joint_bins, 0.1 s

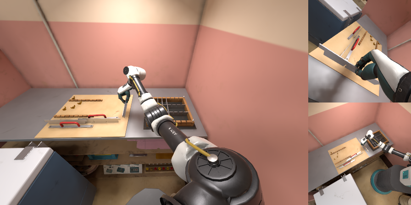R joints 58 24 58 47 -96 -53, 623 -359 144, 0 0 -100, 66 75 0, 0, tips 15 38 124, 24 52 126, 6 53 126, -10 42 58, -22 41 52. Torso joints 358. Base. Head -45 38. Camera 68 -66 630, 53 -56 -64, -71 -70 2

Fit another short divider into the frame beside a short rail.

128 128 128 128 128 128 0 128 128 128 128 128 128 128 128 128 128 128 128 128 128 128 128 129 128 127 128 128
